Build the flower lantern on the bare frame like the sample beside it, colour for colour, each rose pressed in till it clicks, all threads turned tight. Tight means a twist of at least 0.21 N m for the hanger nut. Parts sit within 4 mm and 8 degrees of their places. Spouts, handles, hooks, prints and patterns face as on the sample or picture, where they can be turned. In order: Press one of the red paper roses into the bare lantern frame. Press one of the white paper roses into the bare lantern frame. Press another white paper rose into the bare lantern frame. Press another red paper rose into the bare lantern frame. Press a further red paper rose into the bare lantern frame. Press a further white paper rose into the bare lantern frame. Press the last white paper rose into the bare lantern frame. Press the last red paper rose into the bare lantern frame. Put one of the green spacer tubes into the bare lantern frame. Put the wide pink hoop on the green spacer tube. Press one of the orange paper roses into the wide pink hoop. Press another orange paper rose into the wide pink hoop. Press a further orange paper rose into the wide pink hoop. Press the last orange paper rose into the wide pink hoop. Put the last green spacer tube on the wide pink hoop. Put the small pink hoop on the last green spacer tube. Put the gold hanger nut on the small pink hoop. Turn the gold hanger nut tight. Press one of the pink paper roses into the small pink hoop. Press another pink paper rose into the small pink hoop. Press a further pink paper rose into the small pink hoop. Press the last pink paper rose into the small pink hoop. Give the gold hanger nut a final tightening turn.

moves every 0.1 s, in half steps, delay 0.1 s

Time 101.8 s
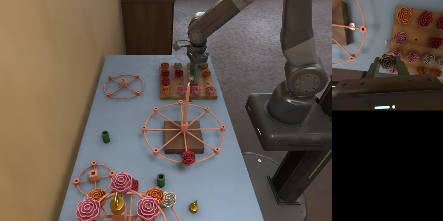C543 R531651463500600501475499597039e577517435

R430486414
R430486414
R432486413
R434486411
R439486408
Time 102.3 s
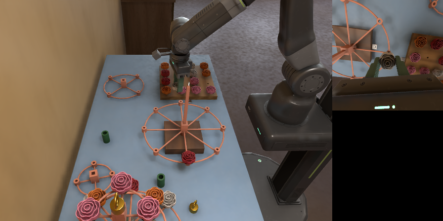C543 R512647440500600501475500597039e572519424

R443486407
R450486403
R456486399
R465484397
R475484395
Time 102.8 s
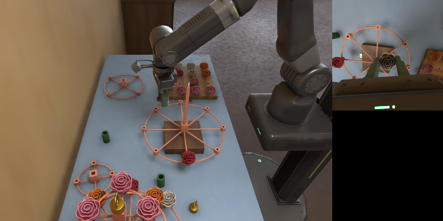C543 R498643413500600501475500597039e567522412

R482488391
R489494392
R492510397
R494528407
R495540437
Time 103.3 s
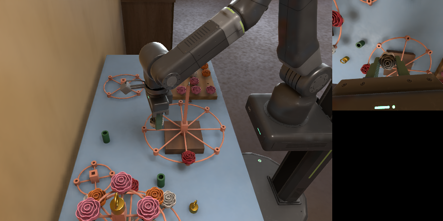C543 R494643385500600501475499597039e565525399

R499542471
R501526494
hold
hold
hold
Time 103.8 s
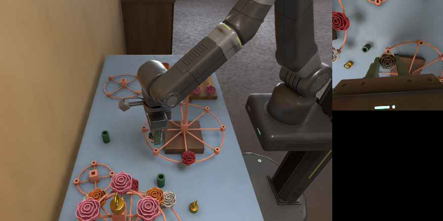C543 R494650378500600500475500597039e561530393

R502498501
hold
hold
R503498503
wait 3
R502526501
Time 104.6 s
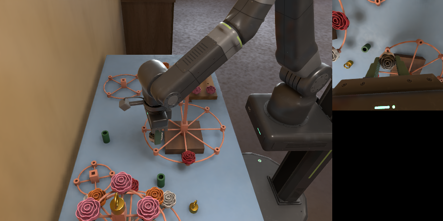C543 R494650379500600500475500597039e561530394

R503552503
R500554502
R500538502500502500495
R502528501
R502522501500500500495
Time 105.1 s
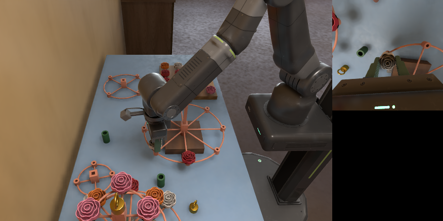C543 R494661379500600500476500597039e556534391

R502514501
R502510501
R502512501
R500518502
R502526501
